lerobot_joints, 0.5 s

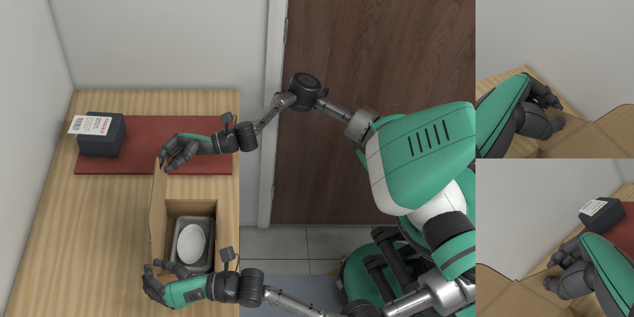R joints 133 54 -85 99 33 -59 148, 812 -224 993, 84 49 -24, 51 -86 0, 10, tips 15 31 125, 21 59 125, 4 54 126, -13 59 122, -28 55 109. L joints 103 8 -20 62 36 -51 75, 891 64 998, 46 -85 -24, -88 -47 -2, 8, tips 15 -34 124, 21 -57 125, 4 -58 125, -12 -61 123, -28 -58 110. Torso joints 24. Base. Camera 885 689 2024, -19 -64 -75, -96 28 0
{"right_j1.pos": 133.0, "right_j2.pos": 54.2, "right_j3.pos": -85.4, "right_j4.pos": 98.8, "right_j5.pos": 32.9, "right_j6.pos": -58.7, "right_j7.pos": 147.5, "right_grip.pos": 11, "right_thumb_x.pos": 15.5, "right_thumb_y.pos": 31.4, "right_thumb_z.pos": 124.9, "right_index_x.pos": 20.5, "right_index_y.pos": 59.0, "right_index_z.pos": 125.2, "right_middle_x.pos": 4.1, "right_middle_y.pos": 54.2, "right_middle_z.pos": 125.5, "right_ring_x.pos": -12.7, "right_ring_y.pos": 58.8, "right_ring_z.pos": 122.2, "right_little_x.pos": -27.8, "right_little_y.pos": 55.1, "right_little_z.pos": 109.2, "left_j1.pos": 102.6, "left_j2.pos": 8.1, "left_j3.pos": -20.1, "left_j4.pos": 62.2, "left_j5.pos": 36.3, "left_j6.pos": -51.0, "left_j7.pos": 75.0, "left_grip.pos": 9, "left_thumb_x.pos": 15.2, "left_thumb_y.pos": -34.4, "left_thumb_z.pos": 124.5, "left_index_x.pos": 20.7, "left_index_y.pos": -57.0, "left_index_z.pos": 125.5, "left_middle_x.pos": 4.3, "left_middle_y.pos": -58.4, "left_middle_z.pos": 125.0, "left_ring_x.pos": -12.4, "left_ring_y.pos": -61.1, "left_ring_z.pos": 122.5, "left_little_x.pos": -27.9, "left_little_y.pos": -57.6, "left_little_z.pos": 109.6, "t1.pos": 23.6, "forward.pos": 0.0, "left.pos": 0.0, "turn_left.pos": 0.0}

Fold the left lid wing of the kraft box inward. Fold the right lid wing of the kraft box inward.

{"right_j1.pos": 134.9, "right_j2.pos": 43.5, "right_j3.pos": -87.0, "right_j4.pos": 99.3, "right_j5.pos": 25.7, "right_j6.pos": -85.8, "right_j7.pos": 159.0, "right_grip.pos": 5, "right_thumb_x.pos": 15.1, "right_thumb_y.pos": 33.8, "right_thumb_z.pos": 124.1, "right_index_x.pos": 20.5, "right_index_y.pos": 51.2, "right_index_z.pos": 125.4, "right_middle_x.pos": 4.0, "right_middle_y.pos": 51.1, "right_middle_z.pos": 125.4, "right_ring_x.pos": -12.6, "right_ring_y.pos": 59.2, "right_ring_z.pos": 121.2, "right_little_x.pos": -27.7, "right_little_y.pos": 55.1, "right_little_z.pos": 109.1, "left_j1.pos": 100.8, "left_j2.pos": 11.6, "left_j3.pos": -33.1, "left_j4.pos": 77.6, "left_j5.pos": 10.9, "left_j6.pos": -61.3, "left_j7.pos": 109.9, "left_grip.pos": 1, "left_thumb_x.pos": 15.4, "left_thumb_y.pos": -35.0, "left_thumb_z.pos": 123.9, "left_index_x.pos": 20.8, "left_index_y.pos": -50.5, "left_index_z.pos": 125.5, "left_middle_x.pos": 4.3, "left_middle_y.pos": -52.8, "left_middle_z.pos": 124.9, "left_ring_x.pos": -12.4, "left_ring_y.pos": -60.1, "left_ring_z.pos": 122.0, "left_little_x.pos": -27.7, "left_little_y.pos": -51.6, "left_little_z.pos": 109.3, "t1.pos": 22.6, "forward.pos": -0.1, "left.pos": 0.0, "turn_left.pos": 0.0}
